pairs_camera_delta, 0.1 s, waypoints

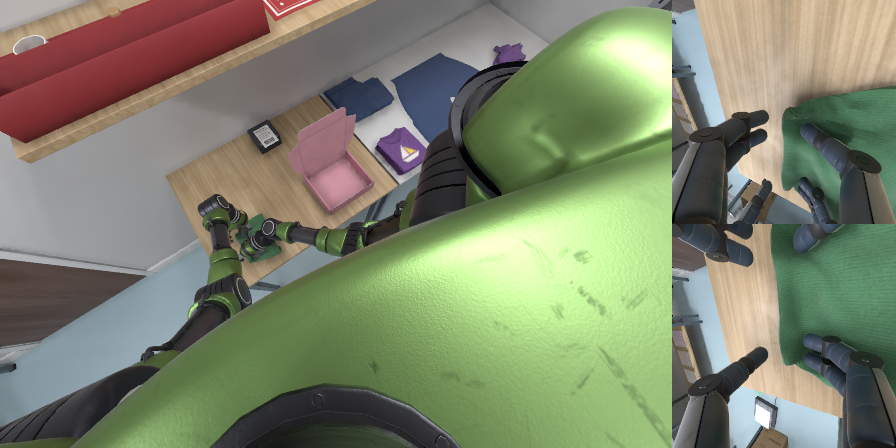R -367 136 937, -44 41 80, 74 -35 58, 39, tips 0 -26 146, 12 29 147, -12 29 146. L -428 54 964, -32 57 75, 78 -28 55, 35, tips 0 27 145, 12 -25 146, -12 -26 146. Base. Camera 1770, 0 -31 -95

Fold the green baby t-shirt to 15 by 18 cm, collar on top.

R: position x=-3 y=+1 z=-3 rotation rx=-0.4 ry=-0.8 rz=+0.2 grip=-2 thumb thumb_x=+0 thumb_y=+0 thumb_z=+0 index index_x=+0 index_y=-2 index_z=+0 middle middle_x=+0 middle_y=-3 middle_z=+1 | L: position x=-3 y=+1 z=-4 rotation rx=-0.4 ry=-0.6 rz=+0.2 grip=+1 thumb thumb_x=+0 thumb_y=+0 thumb_z=+0 index index_x=+0 index_y=+0 index_z=+0 middle middle_x=+0 middle_y=+0 middle_z=+0 | base forward=+0 left=+1 turn_left=+0.0
